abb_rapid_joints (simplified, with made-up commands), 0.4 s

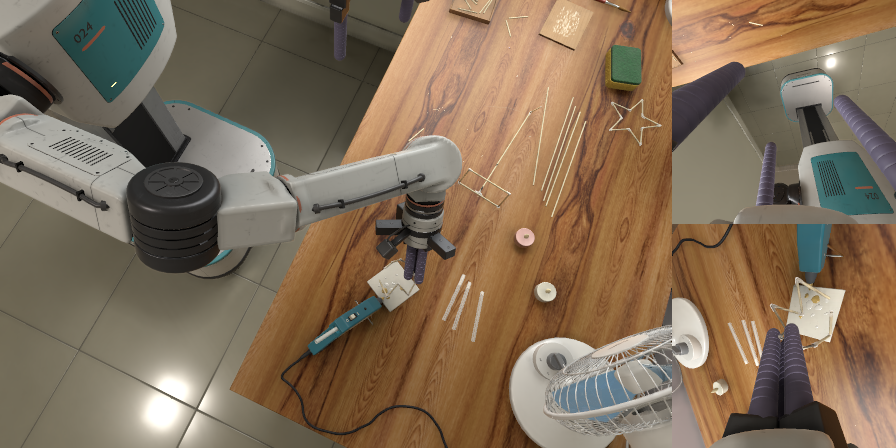R joints 105 6 55 69 56 100 95, 747 -109 66, 25 -50 -83, -91 -42 -2, 8. L joints 164 22 37 101 1 -95 68, 506 126 380, 0 0 -100, 0 -100 0, 116. Torso joints 629. Camera 685 -339 977, -12 27 -96, 90 43 1
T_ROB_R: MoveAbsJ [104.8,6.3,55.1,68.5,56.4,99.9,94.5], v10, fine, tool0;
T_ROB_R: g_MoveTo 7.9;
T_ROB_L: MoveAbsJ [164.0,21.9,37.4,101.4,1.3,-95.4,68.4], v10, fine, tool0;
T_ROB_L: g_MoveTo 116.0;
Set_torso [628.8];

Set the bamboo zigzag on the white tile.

T_ROB_R: MoveAbsJ [102.8,4.2,53.7,65.7,55.2,100.6,96.4], v50, fine, tool0;
T_ROB_R: g_MoveTo 0.0;
